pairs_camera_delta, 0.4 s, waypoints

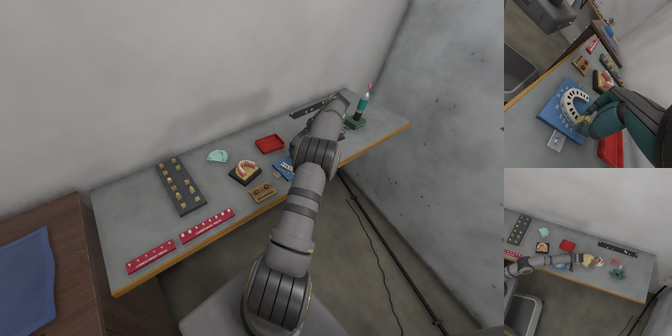R 158 -44 815, -6 59 80, -92 28 -27, 5, tips 12 27 104, 13 51 106, 5 38 52. Base. Head -39 48. Camera 608, 0 -67 -74

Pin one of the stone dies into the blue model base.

position x=+0 y=+0 z=+1 grip=+7 thumb thumb_x=+1 thumb_y=-4 thumb_z=+0 index index_x=+0 index_y=+5 index_z=+0 middle middle_x=+0 middle_y=+0 middle_z=+2 | base forward=+0 left=+0 turn_left=+0.0
